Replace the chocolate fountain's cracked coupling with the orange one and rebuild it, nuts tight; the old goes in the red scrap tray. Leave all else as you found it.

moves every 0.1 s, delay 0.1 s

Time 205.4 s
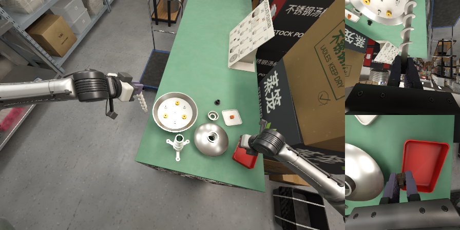C565 R592658282505598517595500470016e643608215 L470601325545571554423500564011e376553267

R519532489500506500500
R506532496
R500526500
R500517500
R500508500
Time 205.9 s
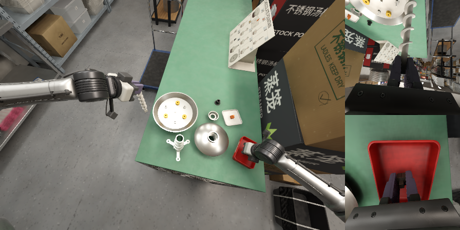C565 R599673278506598516593500463016e645607208 L470601325545571554423500564011e376553267

hold
hold
hold
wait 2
Re496509495
Re491519489
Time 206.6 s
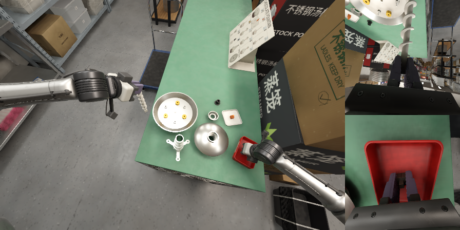C565 R600674278507598516593500463016e644608208 L470601325545571554423500564011e376553267

Re487525485
Re484527484
Re481529484
Re477531485
Re474531486
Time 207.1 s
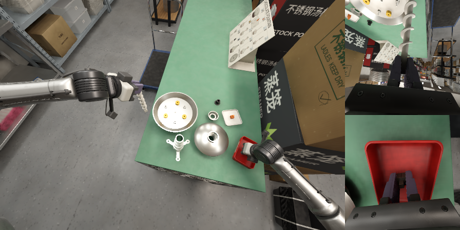C565 R599674278506598516593500463016e637620200 L470601325545571554423500564011e376552267

Re472531487
Re469531489
Re466531491
Re464530493
Re472522496
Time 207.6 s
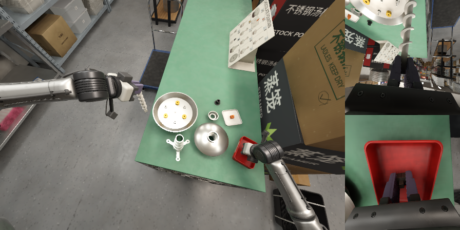C565 R599674278506598516593500463016e622636193 L470601325545571554423500564011e376553267

hold
hold
R501500500500500500514
hold
hold
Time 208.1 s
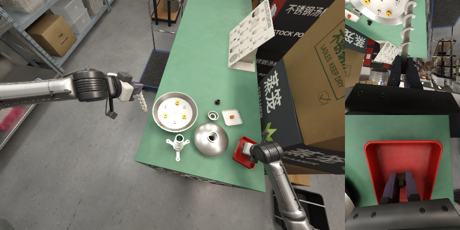C565 R600674278506598516593500463016e615642192 L470601325545571554423500564011e376552267

hold
hold
hold
hold
R500491501
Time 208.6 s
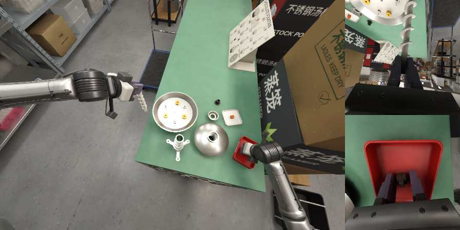C565 R599674278506598516593500463030e615642192 L470601325545571554423500564011e376553267

R501478501
R500467509500497500500
R497462521500493500500
R494471541500488500500e516486549
R491487558500483500500e510486560
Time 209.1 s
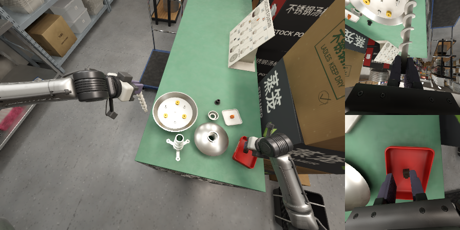C565 R599660284505598517595500469030e618640199 L470601325545571554423500564011e376552267

R491497567500480500500
R488500568500479500500
R488501565500480500500
R490501563500481500500
R492506547501486500500
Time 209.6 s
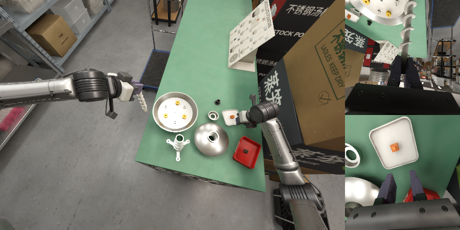C565 R593659318499599517600500504030e616634231 L470601325545571555423500564011e376553267

R495513527501492500500
R497514509500496500500
hold
R500501501
hold
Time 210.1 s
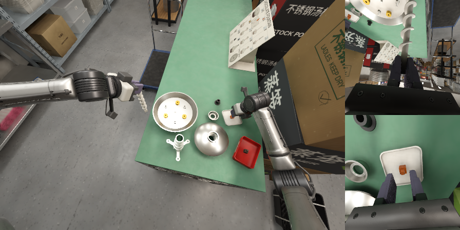C565 R591663328498599517599500515030e611632242 L470601325545571554423500564011e376553267

hold
R500501499
R501502498501500500500
R501509497
R500517498
R499520499
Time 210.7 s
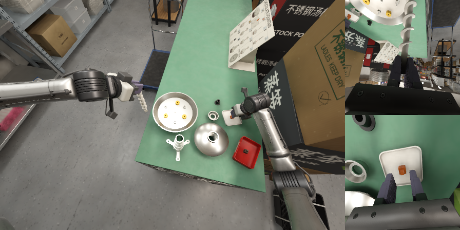C565 R591664328498598518599500515030e611632241 L470601325545571554423500564011e376552267

R500518501
R500516501
R500515500
R500510499
hold
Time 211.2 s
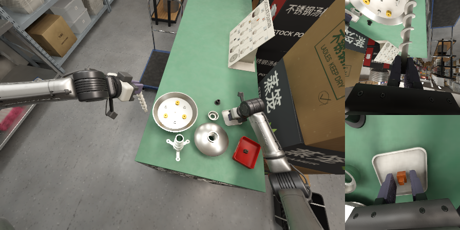C565 R591674328498598518599500515030e610634240 L470601325545571554423500564011e376552267

hold
hold
R500500500
R500500500500500500470
hold
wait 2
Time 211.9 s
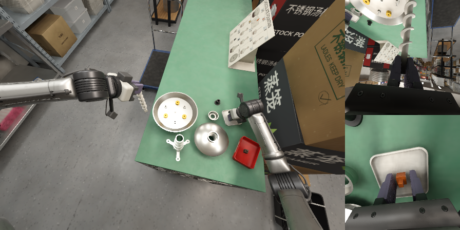C565 R591675327498598518599500515030e609635240 L470601325545571554423500564011e376553267

hold
hold
R500496500
R500485500
R497472501500499500500
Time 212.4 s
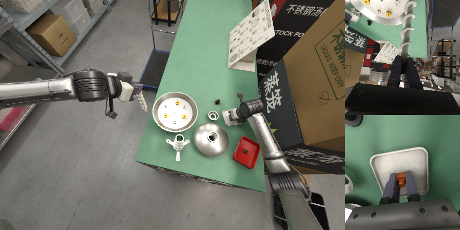C565 R591674327498598518599500515016e610635240 L470601325545571554423500564011e376552267

R487463501499498500500
R473460501499496500500
R455465501500493500500
R441472502500491501500
R435477502499491501500
